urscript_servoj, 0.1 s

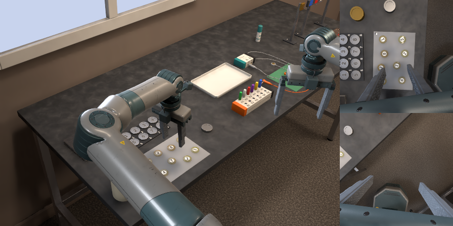R joints 108 4 -94 57 -74 97 -127, 711 11 251, 0 0 -100, 0 -100 0, 128. L joints 112 53 -118 87 104 -73 -1, 677 415 114, 12 -7 -99, -50 -86 0, 60. Torso joints 665. Camera -273 350 994, 78 7 -63, 11 -99 3
servoj([1.8842, 0.0705, -1.6448, 0.9862, -1.2834, 1.6989, -2.2183]) # right
rq_move(0) # right
servoj([1.9550, 0.9324, -2.0627, 1.5142, 1.8114, -1.2669, -0.0207]) # left
rq_move(135) # left
set_torso([0.665])

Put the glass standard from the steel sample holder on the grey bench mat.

halt
